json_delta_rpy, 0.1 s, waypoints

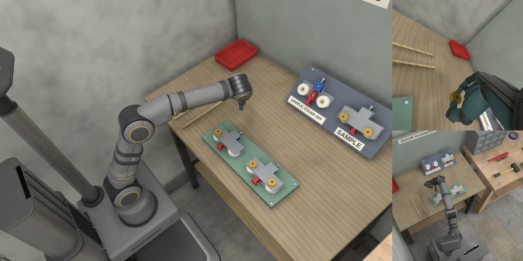R 566 -11 83, 0 0 -100, 75 66 0, 11, tips 15 23 91, 15 54 92, 6 38 53. Base. Camera 102 -608 891, 25 59 -77, 80 -57 -17

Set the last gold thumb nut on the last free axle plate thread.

{"arm": {"position": {"x": -102.6, "y": -80.9, "z": -0.4}, "rotation": {"roll": 0.2, "pitch": 0.4, "yaw": 26.5}, "grip": 0.00, "thumb": {"thumb_x": -0.4, "thumb_y": 5.9, "thumb_z": -2.3}, "index": {"index_x": 1.1, "index_y": -9.6, "index_z": -4.5}, "middle": {"middle_x": 0.0, "middle_y": 0.1, "middle_z": 0.0}}}
